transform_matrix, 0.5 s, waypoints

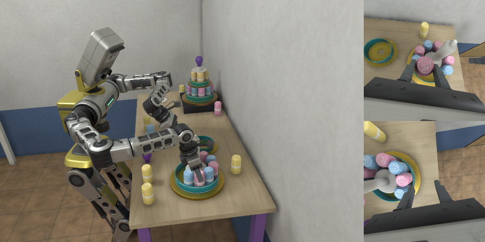R 564 -299 973, 24 9 -97, 35 -94 0, 51. L 479 -96 1022, 64 3 -77, 4 -100 0, 44. Base. Camera 651 -1176 1707, -14 86 -48, 99 14 -5
right matrix: 0.907 0.349 0.236 0.564 0.337 -0.937 0.090 -0.299 0.253 -0.002 -0.968 0.973; gripper: 0.051
left matrix: 0.768 0.037 0.639 0.479 0.028 -0.999 0.025 -0.096 0.640 -0.002 -0.769 1.022; gripper: 0.044
base: 0.000 0.000 0.000

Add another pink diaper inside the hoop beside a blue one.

left matrix: 0.763 0.034 0.645 0.480 0.023 -0.999 0.025 -0.095 0.646 -0.004 -0.764 0.957; gripper: 0.041
